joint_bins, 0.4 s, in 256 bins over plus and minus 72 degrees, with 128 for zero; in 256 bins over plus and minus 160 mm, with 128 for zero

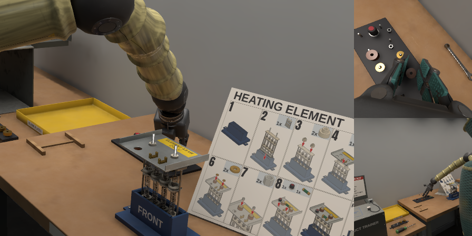R joints 111 20 41 84 123 20 -5, 935 -16 37, 38 41 -83, 74 -67 0, 31. Torso joints 595. Camera 169 -1254 646, 49 80 -34, 86 -50 9

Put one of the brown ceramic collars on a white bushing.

128 128 128 128 128 128 128 39 128
